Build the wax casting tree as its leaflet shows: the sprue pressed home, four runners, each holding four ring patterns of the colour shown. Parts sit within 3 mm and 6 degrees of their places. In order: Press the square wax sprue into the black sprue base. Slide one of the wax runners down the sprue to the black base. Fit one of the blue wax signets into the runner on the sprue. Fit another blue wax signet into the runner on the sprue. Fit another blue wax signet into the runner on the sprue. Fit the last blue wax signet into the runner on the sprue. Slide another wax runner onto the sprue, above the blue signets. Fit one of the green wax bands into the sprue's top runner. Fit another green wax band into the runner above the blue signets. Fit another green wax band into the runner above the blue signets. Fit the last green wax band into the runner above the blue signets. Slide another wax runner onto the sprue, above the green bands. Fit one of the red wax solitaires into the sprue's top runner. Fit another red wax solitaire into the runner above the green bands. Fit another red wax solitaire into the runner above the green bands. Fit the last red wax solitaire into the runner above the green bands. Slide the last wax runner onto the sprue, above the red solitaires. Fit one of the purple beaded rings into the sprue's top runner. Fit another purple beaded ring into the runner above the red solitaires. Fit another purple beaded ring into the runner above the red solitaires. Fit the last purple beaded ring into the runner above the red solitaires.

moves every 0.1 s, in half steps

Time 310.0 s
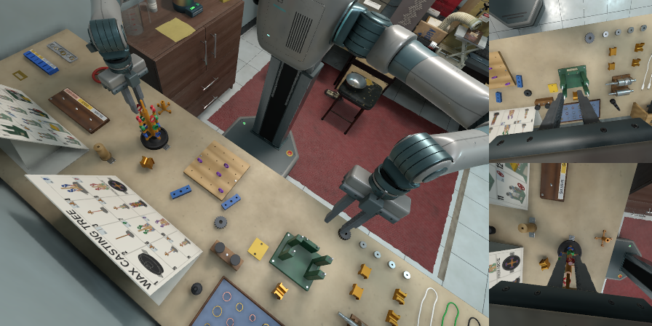C561 R430670386503600497558501581021e411613473 L578644285485597479581500442035e668590335

R500510503
R500512503
hold
hold
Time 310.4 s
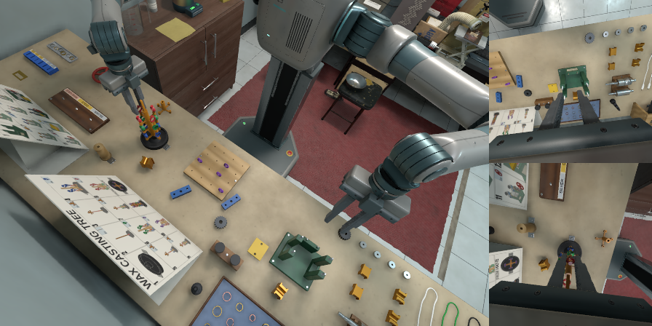C561 R430671386503600497558501581021e411614473 L578644285485597479581500442035e668590335

hold
hold
R500502503500500500524
hold
hold
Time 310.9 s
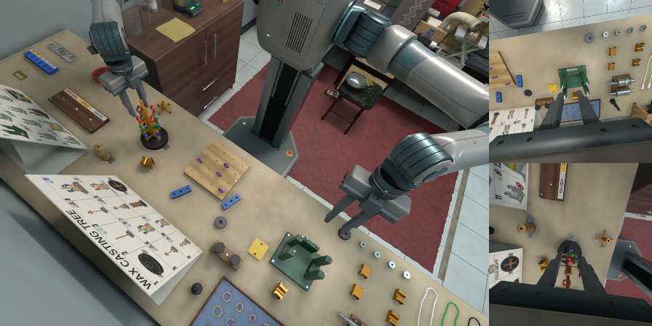C561 R430672386503600497558501581045e411614473 L578644285485597479581500442035e668590335

hold
R492492509
R476478522
R456466536498492499500
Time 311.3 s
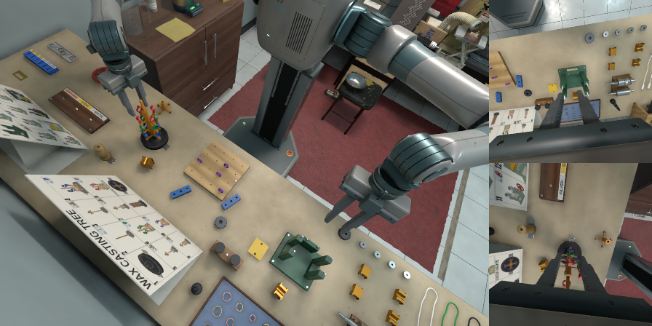C561 R429670387503600498558500581045e410613474 L578644285485597479581500442035e668590335

R442460550498476499500
R430460564498452496500
R422460576498424493500
R421464580498402490500
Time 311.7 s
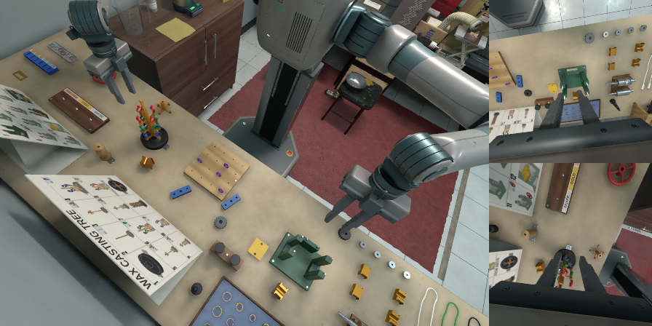C561 R418664396505600498539500592045e409610484 L578644285485597479581500442035e668590335

R430470580498388490500
R442478574499378492500
R453486568501376493500
R463492563502374494500
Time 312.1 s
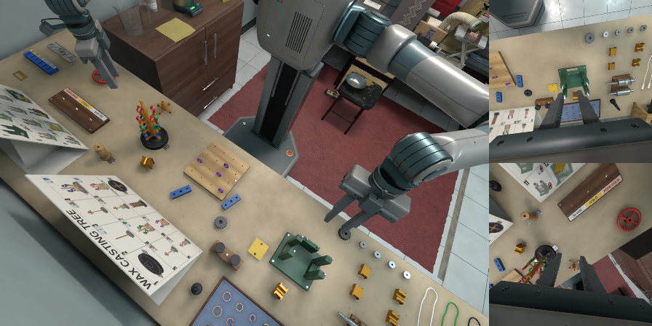C561 R408660407511599502477500597045e408608492 L578644285485597479581500442035e668590335

R468496559504374495500e499484492
R472498555504372495500e499474492
R475498555504372495500e500476494
R476498553505374497500e498476496
